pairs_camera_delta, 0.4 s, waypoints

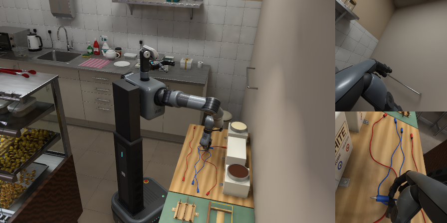R 304 273 1980, 27 65 71, -62 68 -39, 0, tips 17 36 107, 24 53 109, 6 44 67, -13 41 60. L 19 -390 2326, 85 45 -28, -53 72 -44, 96, tips 17 13 122, 29 -106 123, 6 -107 125, -18 -107 121. Base. Camera 1254, 3 -87 -49

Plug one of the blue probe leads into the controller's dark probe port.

R: position x=+14 y=+6 z=-1 rotation rx=-0.1 ry=-0.2 rz=-0.1 grip=+1 thumb thumb_x=+0 thumb_y=+2 thumb_z=-1 index index_x=+0 index_y=-2 index_z=-2 middle middle_x=+0 middle_y=+0 middle_z=+0 ring ring_x=+0 ring_y=+0 ring_z=+0 | L: position x=-1 y=+1 z=+1 | base forward=+0 left=+0 turn_left=+0.0
